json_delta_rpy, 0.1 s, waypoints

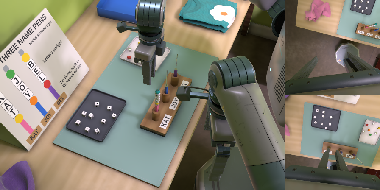R 519 -44 209, 0 0 -100, -34 -94 1, 26. L 363 300 332, 0 0 -100, 0 -100 0, 128. Base. Camera 513 771 1098, 2 -64 -77, -100 -3 0

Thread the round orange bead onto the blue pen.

{"right": {"position": {"x": 25.1, "y": -74.9, "z": 7.3}}, "left": {"position": {"x": 0.1, "y": -0.1, "z": 0.1}, "rotation": {"roll": 0.1, "pitch": -0.1, "yaw": 0.0}}, "base": {"forward": -0.2, "left": -0.4, "turn_left": 0.0}}
